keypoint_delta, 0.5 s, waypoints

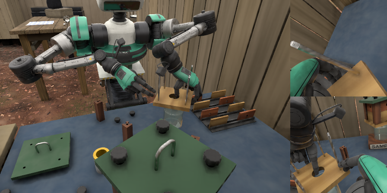R 11 338 647, 77 60 20, 28 -5 -96, 96, tips 15 -12 123, 24 106 124, 6 106 125, -10 40 66, -21 40 60. L 168 371 604, 5 99 16, -95 0 30, 43, tips 16 -15 124, 24 -73 125, 7 -73 125, -11 -43 56, -22 -42 51. Base. Camera 513, 0 51 86, 100 0 0

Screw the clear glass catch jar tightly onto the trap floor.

R484635501579424450506434441t500500501i500500500m500500500r500500500l500500500 L500499500514500496486500505t502464490i498517496m499517494r500500500l500500500 B500500500
